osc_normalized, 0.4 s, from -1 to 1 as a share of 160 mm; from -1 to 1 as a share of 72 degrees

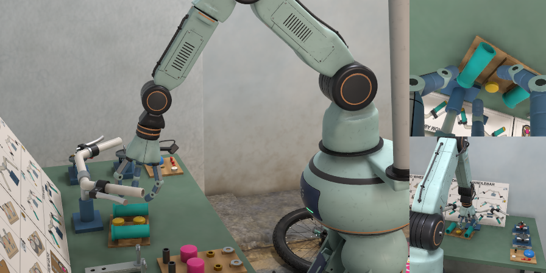R 527 -2 83, 25 0 -97, 4 100 1, 59, tips 0 -38 147, 33 19 147, -32 19 147. Base. Camera 575 1472 733, -14 -93 -33, -99 16 -1

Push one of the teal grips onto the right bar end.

[0.067, 0.005, -0.144, -0.002, 0.152, -0.008, 0.16, 0.000, 0.000, 0.000, 0.000, 0.000, 0.000, 0.000, 0.000, 0.000, 0.000, 0.000, 0.000]
